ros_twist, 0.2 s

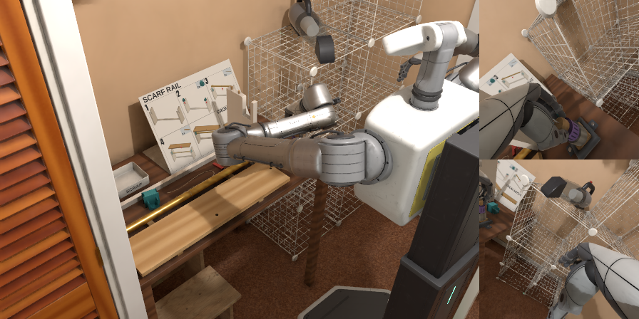R 355 -512 240, 0 0 -100, 100 0 0, 104, tips 9 -10 133, 25 112 135, 7 113 135, -11 113 131. L 532 -96 122, 0 0 -100, -98 17 0, 21, tips 15 -31 134, 25 -68 136, 7 -68 136, -11 -62 131. Base. Camera -406 933 1107, 61 -49 -63, -63 -77 -1

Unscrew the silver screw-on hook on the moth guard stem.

right_twist: {linear: {x: 0.000, y: 0.000, z: 0.000}, angular: {x: 0.00, y: 0.00, z: 0.00}}
right_gripper: {position: 0.104}
right_thumb: {thumb_x: 0.000, thumb_y: 0.000, thumb_z: 0.000}
right_index: {index_x: 0.000, index_y: 0.000, index_z: 0.000}
right_middle: {middle_x: 0.000, middle_y: 0.000, middle_z: 0.000}
right_ring: {ring_x: 0.000, ring_y: 0.000, ring_z: 0.000}
left_twist: {linear: {x: 0.004, y: -0.001, z: -0.004}, angular: {x: 0.00, y: 0.00, z: -0.13}}
left_gripper: {position: 0.022}
left_thumb: {thumb_x: 0.000, thumb_y: 0.015, thumb_z: 0.001}
left_index: {index_x: 0.000, index_y: -0.012, index_z: 0.000}
left_middle: {middle_x: 0.000, middle_y: -0.010, middle_z: 0.000}
left_ring: {ring_x: 0.000, ring_y: -0.005, ring_z: 0.000}
cmd_vel: {linear: {x: 0.000, y: 0.000}, angular: {z: 0.00}}
